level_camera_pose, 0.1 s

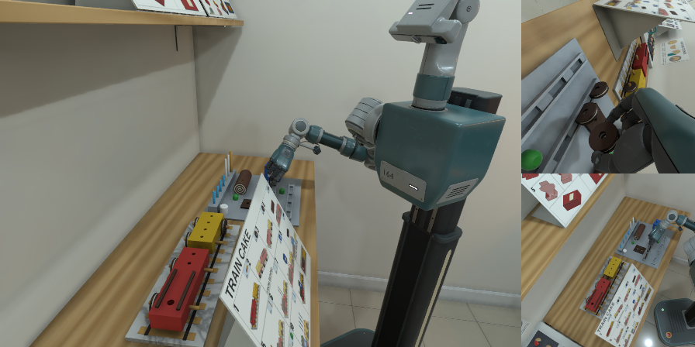R 56 528 1051, -49 87 7, -15 0 -99, 26, tips 15 18 124, 15 73 125, 7 45 63, -10 41 57, -22 41 51. Base. Camera 615, 1 43 90, 100 -3 0
R514632513451587507485500401026t500500500i500500500m500500500r500500500l500500500 B500500500

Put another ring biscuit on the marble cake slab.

R509628501451587506486499401010t501512498i502489498l501500500
